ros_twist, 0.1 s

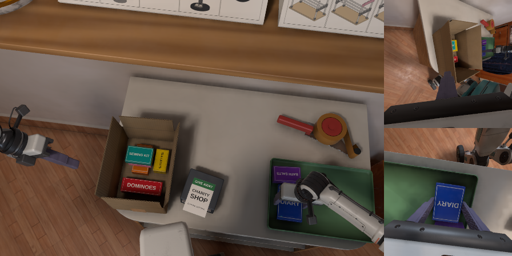R 283 -406 19, 0 0 -100, 32 95 0, 85. L 477 250 249, -17 -55 -82, -24 -78 58, 0. Base. Camera 124 -26 1239, 37 -8 -92, -19 -98 1

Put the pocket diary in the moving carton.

right_twist: {linear: {x: 0.004, y: -0.002, z: 0.015}, angular: {x: 0.00, y: 0.00, z: 0.00}}
right_gripper: {position: 0.082}
left_twist: {linear: {x: 0.000, y: 0.000, z: 0.000}, angular: {x: 0.00, y: 0.00, z: 0.00}}
left_gripper: {position: 0.000}
cmd_vel: {linear: {x: 0.000, y: 0.000}, angular: {z: 0.00}}
